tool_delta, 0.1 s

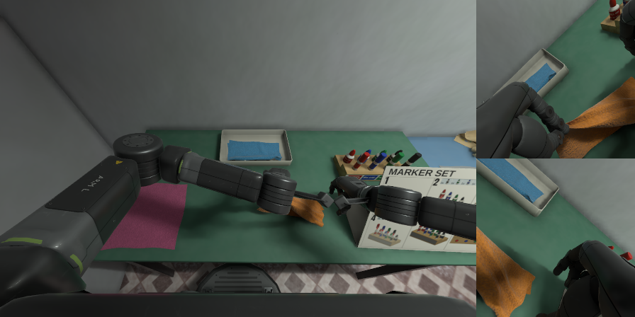R 318 560 265, 0 100 0, -1 0 100, 41, tips 15 4 125, 15 77 126, 6 44 75, -10 40 66, -21 39 59. L 129 529 273, 7 100 0, -24 1 -97, 0, tips 14 -41 121, 24 -43 123, 6 -53 123, -10 -43 56, -22 -42 51. Base. Head 0 52. Camera 677, 0 79 62, 100 0 0

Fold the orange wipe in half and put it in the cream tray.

R502497516500500501487t500511500i500494500m500500500r500500500l500500500 L500500500t504485494i495508496m500506497r500500500l501501500 B500500500
